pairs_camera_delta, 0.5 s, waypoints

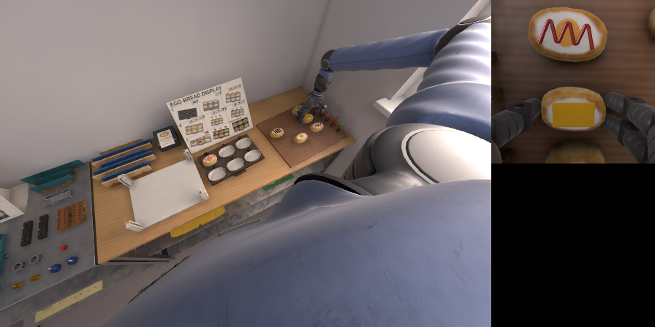R 396 -297 1104, 0 49 87, -91 37 -21, 78, tips 0 -51 177, 15 50 178, -15 50 178. Base. Head -31 60. Camera 858, 0 -49 -87

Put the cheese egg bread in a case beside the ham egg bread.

position x=+0 y=+0 z=-1 grip=-11 thumb thumb_x=+0 thumb_y=+6 thumb_z=+0 index index_x=+0 index_y=-5 index_z=+0 middle middle_x=+0 middle_y=-5 middle_z=+0 | base forward=+0 left=+0 turn_left=+0.0
